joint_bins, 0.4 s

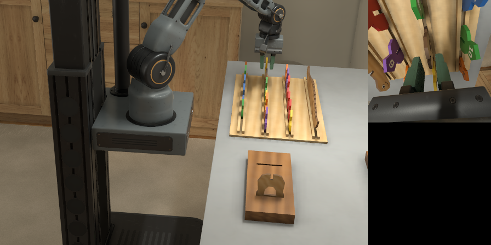R joints -42 31 94 0 55 133, 426 326 106, 0 0 -100, -100 3 0, 22. Torso joints 397. Base. Camera 299 -1675 888, -7 89 -46, 100 9 2

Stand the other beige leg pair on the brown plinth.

129 141 131 128 112 127 40 128 128 128 128
